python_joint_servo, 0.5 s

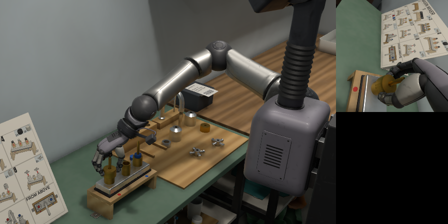R joints 104 19 66 100 -105 -39 45, 482 116 127, -3 2 -100, 67 74 -1, 30, tips 11 18 104, 20 61 105, 5 60 105, -8 36 47. Torso joints 772. Base. Camera -210 1127 928, 41 -79 -45, -87 -49 7
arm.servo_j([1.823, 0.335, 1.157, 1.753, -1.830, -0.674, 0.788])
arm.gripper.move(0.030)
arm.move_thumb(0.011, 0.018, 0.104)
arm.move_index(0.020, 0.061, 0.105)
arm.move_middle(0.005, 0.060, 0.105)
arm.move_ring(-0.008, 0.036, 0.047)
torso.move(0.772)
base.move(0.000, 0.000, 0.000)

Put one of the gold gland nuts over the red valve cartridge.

arm.servo_j([1.821, 0.044, 1.197, 1.649, -1.956, -1.377, 1.960])
arm.gripper.move(0.016)
arm.move_thumb(0.015, 0.036, 0.100)
arm.move_index(0.019, 0.051, 0.103)
arm.move_middle(0.005, 0.051, 0.102)
